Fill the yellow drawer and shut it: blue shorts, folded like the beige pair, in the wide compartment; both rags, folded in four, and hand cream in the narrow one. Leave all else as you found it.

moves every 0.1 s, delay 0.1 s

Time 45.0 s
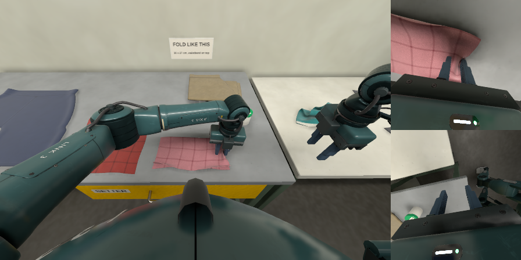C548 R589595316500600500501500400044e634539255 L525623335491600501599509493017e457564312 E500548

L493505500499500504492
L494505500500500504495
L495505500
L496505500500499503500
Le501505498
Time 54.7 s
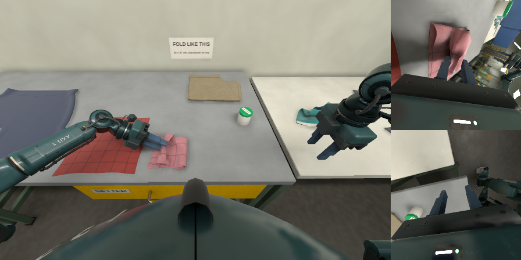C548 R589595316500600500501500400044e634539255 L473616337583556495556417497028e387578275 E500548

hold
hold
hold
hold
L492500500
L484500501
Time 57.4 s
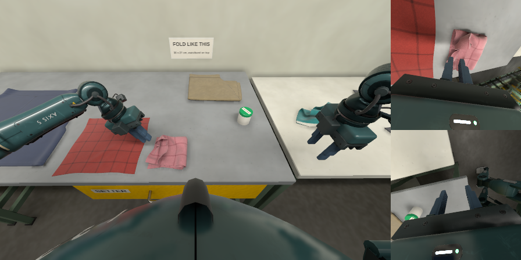C548 R589595316500600500501500400044e634539255 L459609339543590497590457495014e385566284 E500548

L525501504501499517500
L523504504501499516500
L521506504500499514500
L520508504500500513500
L519508503501500513500
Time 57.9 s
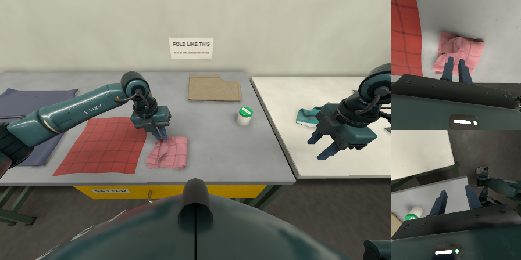C548 R589595316500600500501500400044e634539255 L472610341513599499599487496014e402565300 E500548

L519508503501499513500
L519509503500499512500
L512512502500500508500
L504514501
L500515500
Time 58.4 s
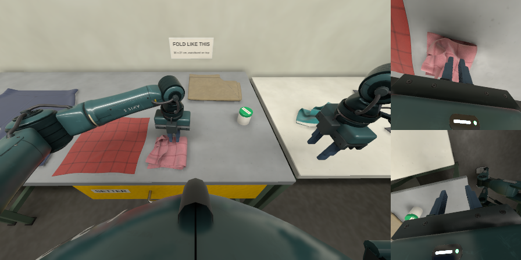C548 R589595316500600500501500400044e634539255 L481616343491600500600509497014e418565308 E500548

L500515500
L501516499
L500515500500500499512
L497509500
L494503500500500499519
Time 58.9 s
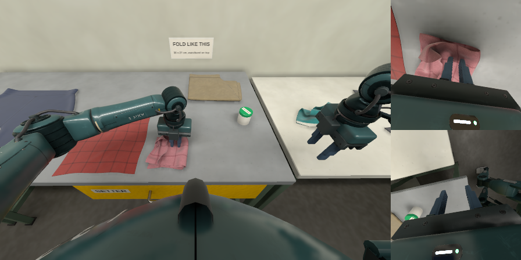C548 R589595316500600500501500400044e634539255 L481623343491600500600509497020e419568307 E500548

L493503499
L493503499499500500516
L493503499499500500500
L493503500500500499516
L492503500
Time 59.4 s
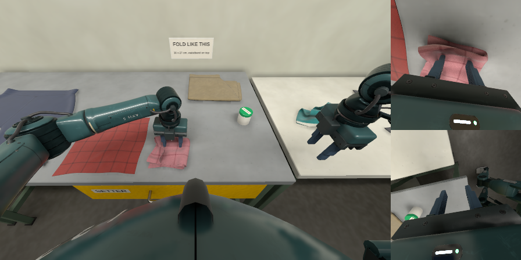C548 R589595316500600500501500400044e634539255 L478622343493600501600507497054e415567306 E500548

L492503499500500500517
L491503500499500500500
L491503500499500500517
L491503500
L492503500500500500516
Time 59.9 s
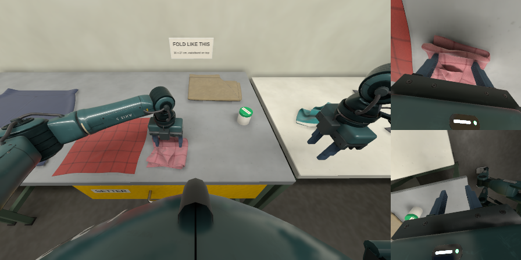C548 R589595316500600500501500400044e634539255 L474622343495600500600505497083e412567304 E500548

L491503500
L492503500500500500500
hold
L497502499
hold
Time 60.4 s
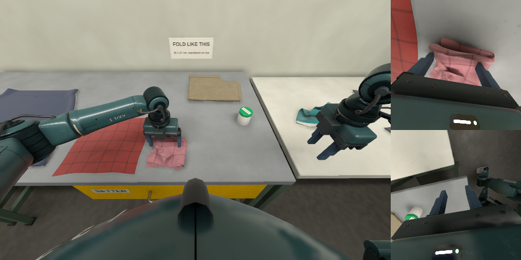C548 R589595316500600500501500400044e634539255 L471623344496600501600504497100e408567303 E500548

L498502499499500501500
hold
hold
L501491498500500501490
L503481496500499501490
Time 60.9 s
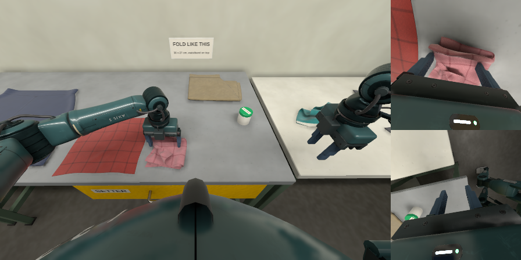C548 R589595316500600500501500400044e634539255 L471622343496600500600504497100e408567303 E500548

L507481495500498501490
L510490493500496501460
L511495492500495502460
L511495492499494502460
L511495492499494501500
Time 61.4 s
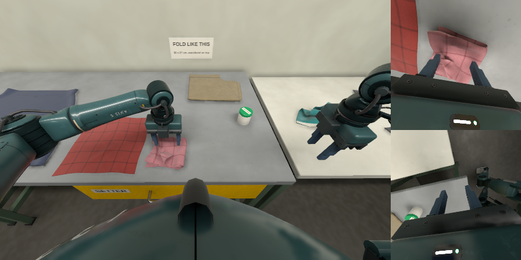C548 R589595316500600500501500400044e634539255 L475616340494600500600506503067e410565305 E500548

L511496492500495501460
L509499491500495501460
L508501490500495500468
L508503489500494499500
L508503489500494500500
